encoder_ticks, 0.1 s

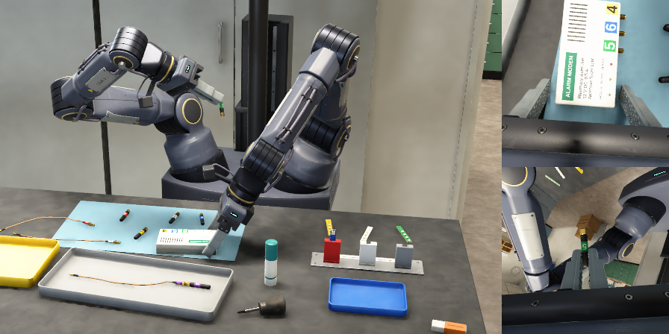R joints 25 61 103 77 -26 91 -82, 388 -6 304, -41 72 -56, -58 -68 -46, 8. L joints -15 40 -3 94 16 39 101, 514 15 19, 10 -49 -87, -98 -19 0, 88. Torso joints 450. Camera 1938 412 845, -89 -19 -40, -22 98 1
2334,2737,3223,2926,1749,3089,1120,8,1877,2499,2012,3121,2228,2494,3198,88,450

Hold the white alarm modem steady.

2334,2737,3223,2926,1749,3089,1120,0,1878,2501,2012,3121,2229,2492,3196,88,450
